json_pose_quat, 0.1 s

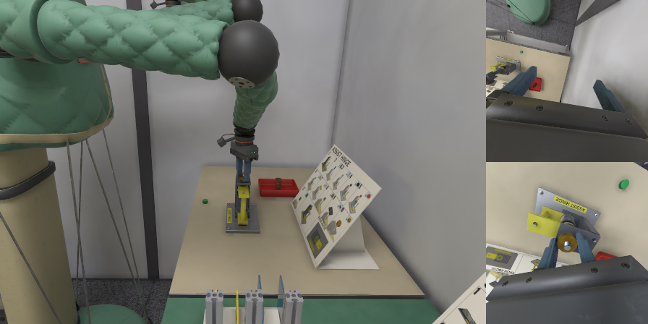R 621 79 173, 0 0 -100, -55 83 0, 35. L 301 578 641, 0 0 -100, 0 100 0, 110. Base. Camera 586 -992 602, 3 94 -33, 100 -2 3
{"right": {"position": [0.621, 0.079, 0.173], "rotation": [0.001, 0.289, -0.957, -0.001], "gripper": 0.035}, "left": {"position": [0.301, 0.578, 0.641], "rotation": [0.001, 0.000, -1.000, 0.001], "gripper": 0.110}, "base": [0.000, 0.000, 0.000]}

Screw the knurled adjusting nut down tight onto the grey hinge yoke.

{"right": {"position": [0.623, 0.079, 0.172], "rotation": [0.001, 0.039, -0.999, -0.001], "gripper": 0.025}}
